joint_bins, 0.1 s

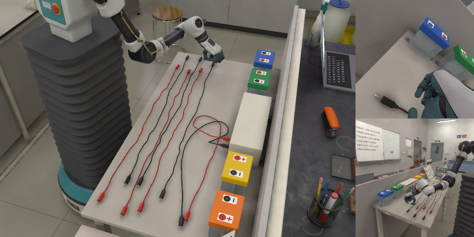R joints 16 12 77 -24 -82 74, 470 -417 45, 0 1 -100, 27 -96 -1, 10, tips 17 29 107, 18 65 108, 6 44 74, -10 40 66, -21 39 60. Torso joints 412. Base. Camera -849 -1136 1019, 60 43 -67, 58 -81 0

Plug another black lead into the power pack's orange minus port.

129 126 121 125 136 129 29 128 128 128 128 128 128 128 128 128 128 128 128 128 128 128 128 128 128 128
